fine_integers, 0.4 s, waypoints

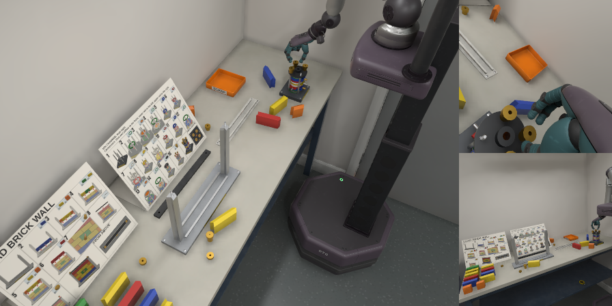R 431 -119 166, 0 0 -100, 95 30 0, 30, tips 15 24 124, 24 69 125, 6 69 125, -10 40 66, -22 39 59. Base. Camera -59 1315 1258, 33 -56 -76, -86 -51 0
43061,-11932,16597,-18531,-25315,-22,3041,1454,2399,12440,2405,6941,12522,646,6940,12491,-970,3997,6589,-2150,3894,5942,0,0,0

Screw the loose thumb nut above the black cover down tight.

43158,-12582,16576,-8031,-30473,-35,3055,1468,2407,12442,2407,6945,12520,645,6931,12492,-974,3994,6581,-2131,3888,5946,8,1,0
